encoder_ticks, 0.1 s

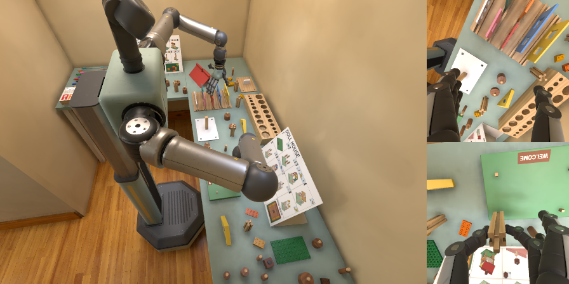R joints 90 35 -120 115 -64 -14 77, 421 -179 114, 2 -4 -100, -1 100 -4, 18, tips 0 -19 144, 23 78 145, 0 17 146, -23 78 145. L joints 117 75 -128 110 -76 2 -28, 433 448 231, 0 0 -100, 87 49 0, 126, tips 0 76 145, 23 -74 147, 0 -74 147, -23 -74 147. Torso joints 842. Base. Camera 209 -639 1035, 11 62 -78, 99 -16 2
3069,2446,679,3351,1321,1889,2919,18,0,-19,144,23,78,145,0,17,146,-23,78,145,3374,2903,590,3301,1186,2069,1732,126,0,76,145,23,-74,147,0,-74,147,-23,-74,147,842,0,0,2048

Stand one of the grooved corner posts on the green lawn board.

3066,2446,678,3349,1323,1886,2917,3,0,3,134,23,77,145,0,-17,127,-23,77,145,3374,2903,590,3301,1186,2069,1731,126,0,76,145,23,-74,147,0,-74,147,-23,-74,147,842,0,0,2048
